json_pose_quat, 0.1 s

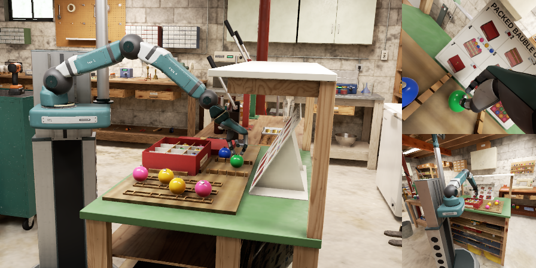R 304 691 918, 1 3 -100, 35 94 3, 7, tips 15 32 124, 15 64 125, 7 43 74. Base. Camera 1797 217 1308, -96 21 -20, 21 98 3
{"arm": {"position": [0.304, 0.691, 0.918], "rotation": [0.003, 0.179, 0.984, 0.016], "gripper": 0.007, "thumb": [0.015, 0.032, 0.124], "index": [0.015, 0.064, 0.125], "middle": [0.007, 0.043, 0.074]}, "base": [0.000, 0.000, 0.000]}

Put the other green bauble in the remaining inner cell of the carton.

{"arm": {"position": [0.304, 0.691, 0.915], "rotation": [0.004, 0.180, 0.984, 0.017], "gripper": 0.002, "thumb": [0.015, 0.035, 0.124], "index": [0.015, 0.061, 0.125], "middle": [0.006, 0.044, 0.074]}}
